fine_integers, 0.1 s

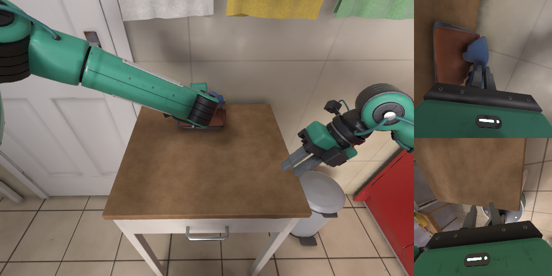R 428 -207 908, -1 51 -86, 1 -86 -51, 30. L 722 30 907, 89 8 -45, 45 4 89, 6. Base. Head 0 45. Camera 136 -1 1304, 70 0 -71, 0 -100 0
42818,-20657,90794,-26084,-148,74,3030,72186,2972,90736,14920,16243,9983,634,0,0,0,10,7849

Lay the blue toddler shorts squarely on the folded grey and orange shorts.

42825,-20666,90789,-26086,-148,74,3030,71123,2996,89657,14986,16022,9942,561,2,-1,-1,12,7846
